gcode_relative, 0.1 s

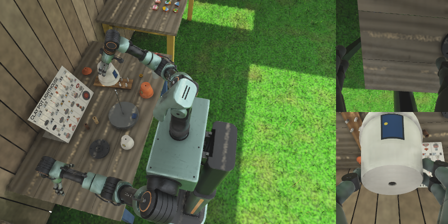R 540 -427 450, 37 -1 -93, 2 100 0, 79, tips 0 -49 145, 12 49 147, -12 46 147. L 600 159 212, 0 0 -100, 0 -100 0, 126, tips 0 75 145, 12 -74 147, -12 -74 147. Base. Camera 21 342 1444, 10 -49 -87, -98 -21 0

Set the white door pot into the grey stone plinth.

T1 G91 G1 X0.3 Y0.3 Z-0.1 A0.0 B0.0 C0.0 S64.2
M100 (base) -7.6 14.3 -0.5
